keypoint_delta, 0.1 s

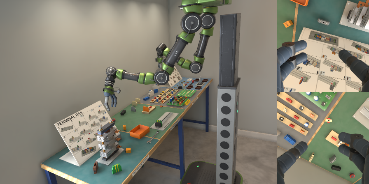R 175 432 1910, 0 100 -1, 15 -1 -99, 52, tips 0 -35 146, 12 34 147, -12 34 147. L -241 511 1311, 0 100 0, -36 0 -93, 53, tips 0 36 146, 12 -35 147, -12 -34 146. Base. Camera 779, -3 31 95, 99 10 0

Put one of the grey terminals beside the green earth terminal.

R500500500499500504500500495t500500500i500500500m500500500 L500500500501501504498501496t500500500m500500500 B499500500
